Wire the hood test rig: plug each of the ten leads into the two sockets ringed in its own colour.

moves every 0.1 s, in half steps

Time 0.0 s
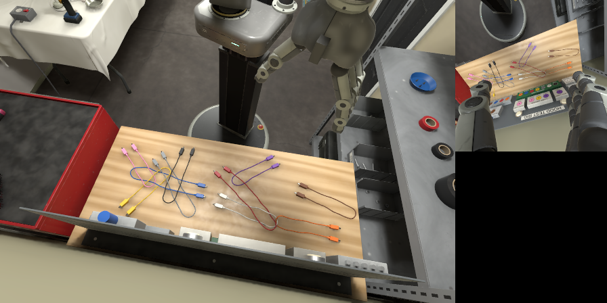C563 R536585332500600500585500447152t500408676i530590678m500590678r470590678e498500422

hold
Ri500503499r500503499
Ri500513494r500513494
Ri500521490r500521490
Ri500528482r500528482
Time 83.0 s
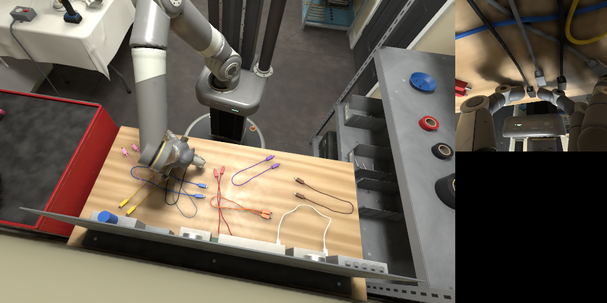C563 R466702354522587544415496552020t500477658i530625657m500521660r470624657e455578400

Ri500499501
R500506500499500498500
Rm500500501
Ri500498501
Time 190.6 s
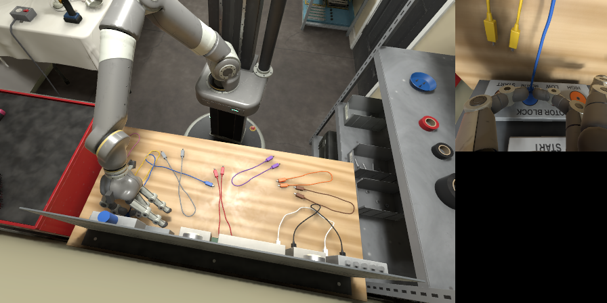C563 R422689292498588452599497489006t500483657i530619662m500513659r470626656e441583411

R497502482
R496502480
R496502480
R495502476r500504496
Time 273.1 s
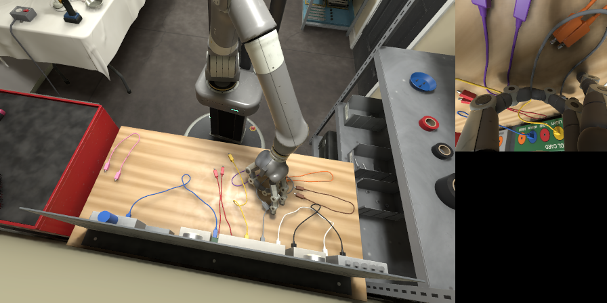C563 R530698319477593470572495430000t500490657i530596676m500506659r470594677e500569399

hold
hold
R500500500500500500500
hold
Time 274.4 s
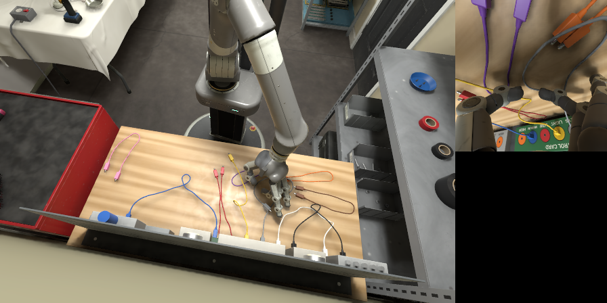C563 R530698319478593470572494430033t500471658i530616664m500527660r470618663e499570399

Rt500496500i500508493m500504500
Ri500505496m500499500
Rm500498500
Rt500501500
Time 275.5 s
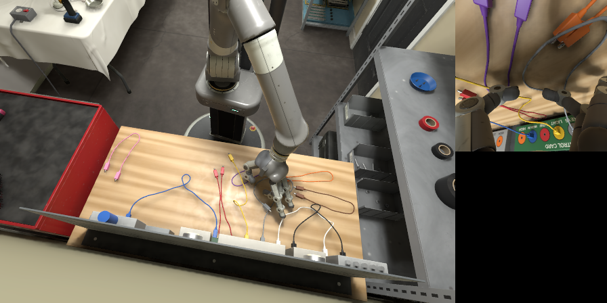C563 R530696319477593470572495431039t500468658i530625657m500530660r470625657e499569400

R496438487501474502500t500505500m500495500
R493442477501458502500t500504500m500495500
R493466475498446501500m500497500
R494492479498440501500t500503500
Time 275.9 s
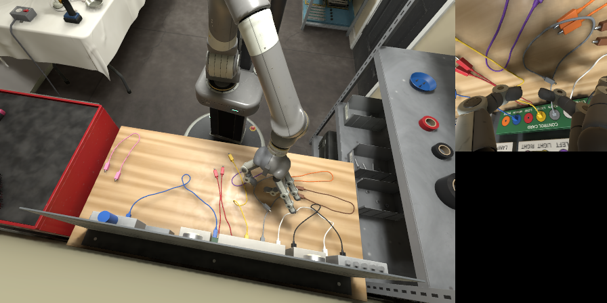C563 R529685315486592464589496455026t500473658i530625657m500522660r470625657e497566410

R496506485499440502500t500503500
R497510488496440501500t500500499
R497514497496440499500t500503498i500498501m500494498r500498501
R498514501496442499500t500503500i500499500m500500501r500499500
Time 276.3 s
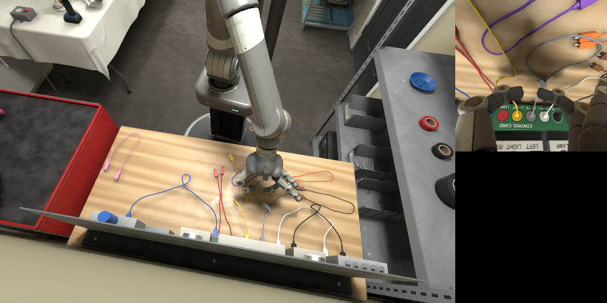C563 R529687312503591459600496500022t500474657i530624657m500520660r470624657e493565412

R498518501496442499500t500503499i500499501m500495498r500498501
R498520501496444499500t500502501i500502498m500503501r500502499
R498524501498452499500i500501499
R498528501498462499500m500503501
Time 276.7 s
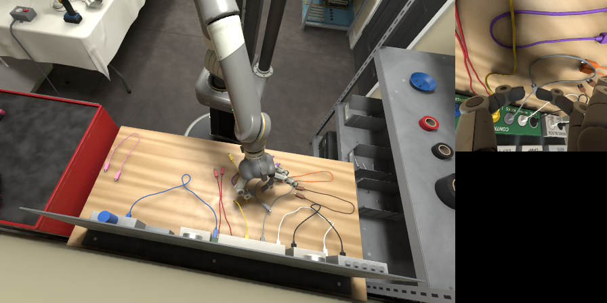C563 R529692313520590462592497540018t500477658i530623659m500519659r470625657e482567408

R500520500498476499500
R500508500i500503497
Ri500503497
Ri500503497
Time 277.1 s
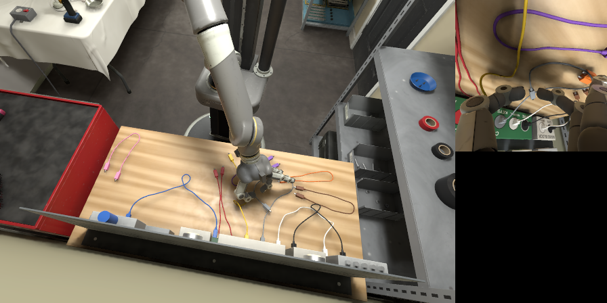C563 R529694313524590463587497550019t500477658i530619662m500520660r470625657e477569405

Ri500503497
Ri500507494
Ri500507494
hold
hold
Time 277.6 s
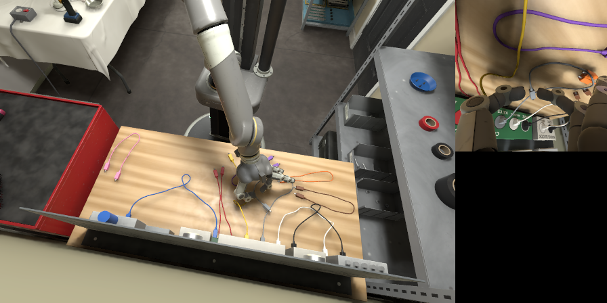C563 R529694313524590463587497549019t500477658i530623658m500520660r470625657e477569405

R505504494498496499500
R510508485494492493500
R516512477489488491500
R519514472487484489500
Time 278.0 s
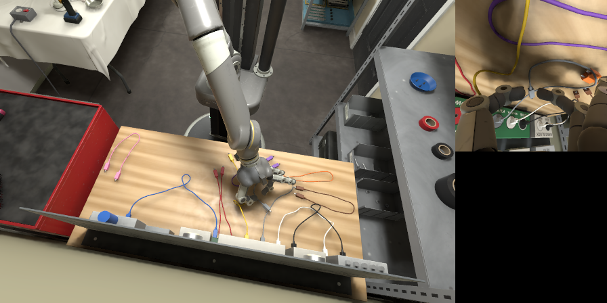C563 R531696310530587461584496554019t500477658i530624657m500520660r470625657e473571402

R521518471486482487500
R518520470488484487500
R512520478491490490500
R511522487494496495500i500496504
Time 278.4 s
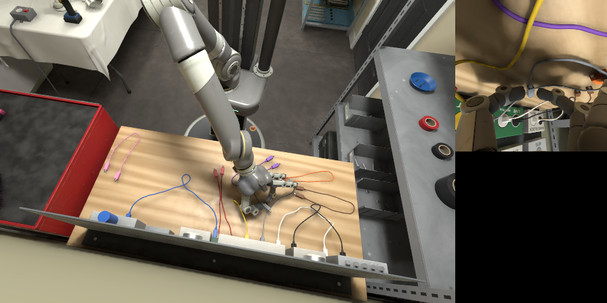C563 R536699304542581459576493564019t500477658i530630651m500520660r470625657e462579393

R510516493i500493507
R507510494i500491509
R501510496i500489511
Ri500488511
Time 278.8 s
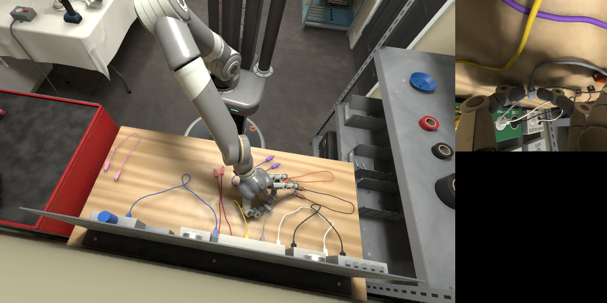C563 R537701302545580460575490565019t500477658i530632649m500520660r470625657e459582390

Ri500486513
Ri500485513
R500508500i500487512
Ri500483515
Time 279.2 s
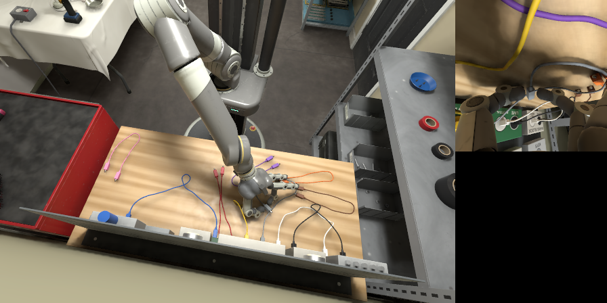C563 R537701303545580460575490565019t500477658i530631650m500520660r470625657e459582389

Ri500482515
Ri500481516
Ri500481516
Ri500481516
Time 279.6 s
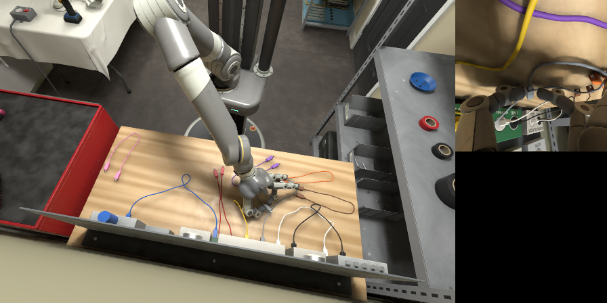C563 R537701303545580460575489565019t500477658i530630651m500520660r470625657e459583389

Ri500480517
Ri500479517
Ri500481516
Ri500479517
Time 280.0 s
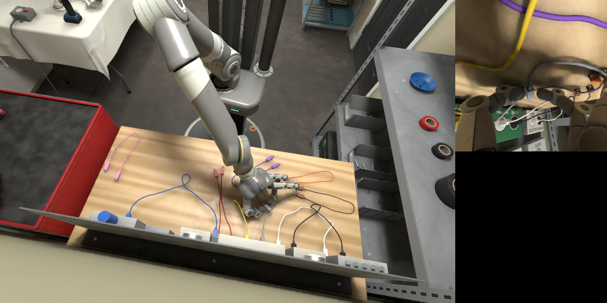C563 R537701303546580461575489565019t500477658i530629652m500520660r470625657e458583389

Ri500479517
Ri500478518
Ri500477518
R497508497495502504500i500476519
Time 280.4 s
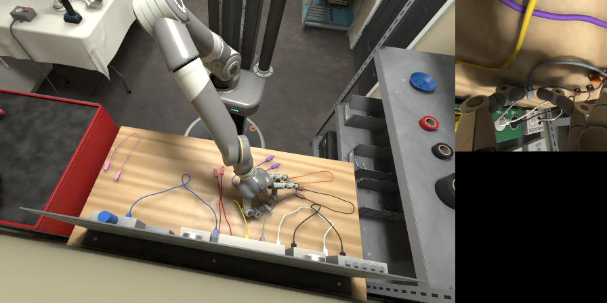C563 R537700303546580461575489565019t500477658i530629653m500520660r470625657e458583389

R499504496499502498500i500475519
R503504495499504496500i500477517
R507506494496504493500
R510506497494502495500i500501499
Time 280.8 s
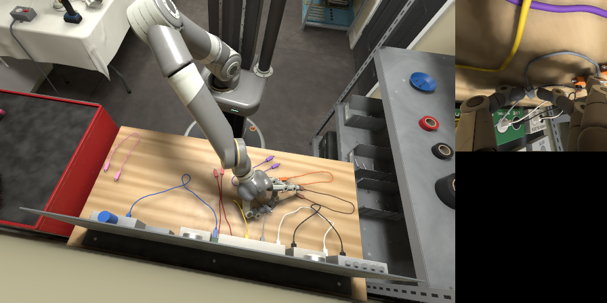C563 R538701301550578461576482563019t500477658i530606671m500520660r470625657e453586388

R502508499i500504497
R502508499498500501500i500506496
Ri500505497
Ri500507495
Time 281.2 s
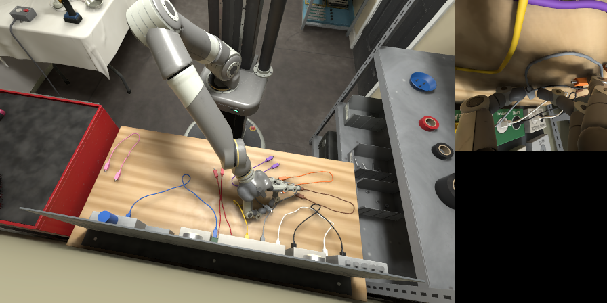C563 R539701301550577460576483563018t500478657i530612667m500520660r470625657e454587387

Rt500499501i500514489
Rt500498501i500512491
hold
hold
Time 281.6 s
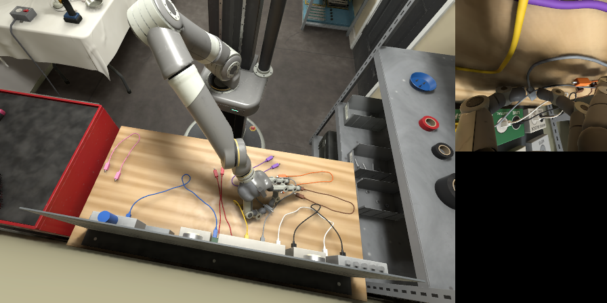C563 R539702301550577460576483563019t500478657i530625657m500520660r470625657e454586387

Rt500498502
hold
hold
R502506499497500503500
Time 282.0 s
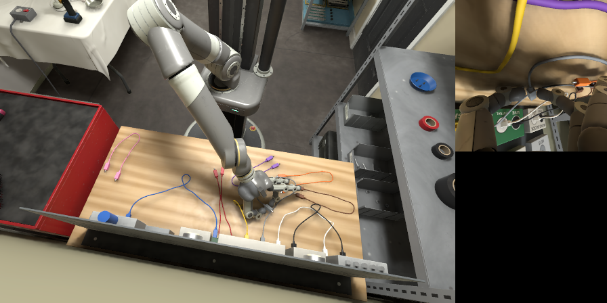C563 R539702301550577459576484563019t500478657i530623658m500520660r470625657e454586387

R503506497494500508500t500498502
Rt500497503
hold
hold
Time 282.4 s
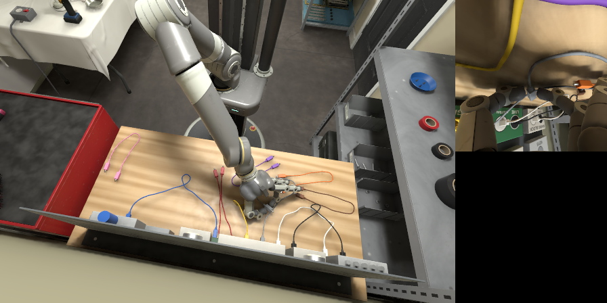C563 R539702301547577457576488563019t500478657i530623658m500520660r470625657e460583388

Rt500497503
Rt500502502m500496500
Rt500504501m500495500
R500504500t500504500
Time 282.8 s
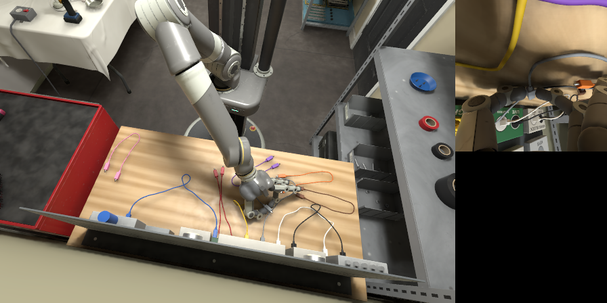C563 R539702301547577457577489563014t500480658i530623658m500517660r470625657e460583388

Rt500504500m500495500
Rt500502498i500501499m500494497
Rt500511494i500498502m500481489r500496503
Rt500519488i500494505m500470479r500493506
